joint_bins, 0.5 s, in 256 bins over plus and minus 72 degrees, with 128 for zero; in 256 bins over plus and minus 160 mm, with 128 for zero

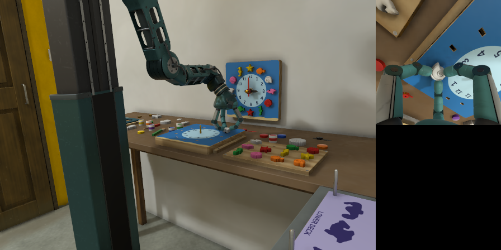R joints -73 12 76 -40 -80 -99, 260 343 43, 0 0 -100, -100 7 0, 25, tips 0 -23 137, 18 10 136, -17 10 136. Torso joints 811. Base. Camera 524 -734 325, -36 90 -22, 93 36 -6

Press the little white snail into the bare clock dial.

128 128 125 128 130 130 19 128 129 128 128 128 128 128 128 128 128 128 128 128
